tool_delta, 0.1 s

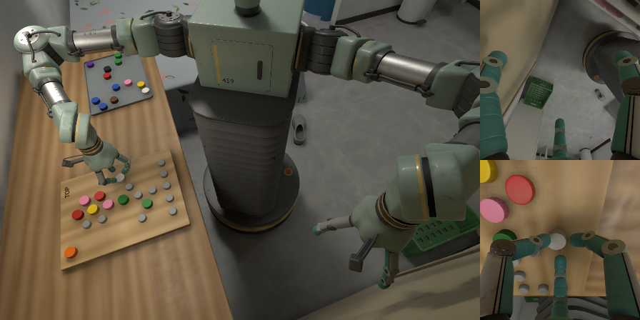R -434 741 418, 0 100 0, 18 0 98, 30, tips 0 -23 145, 21 12 145, -19 12 144. L 216 532 141, 0 100 0, -97 0 23, 142, tips 0 82 147, 71 -41 147, -71 -41 147. Base. Camera 1574, -3 85 53, 100 4 0

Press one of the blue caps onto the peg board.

R533542474500500500505t500497501i502501501m496502502 L500500500 B500500500
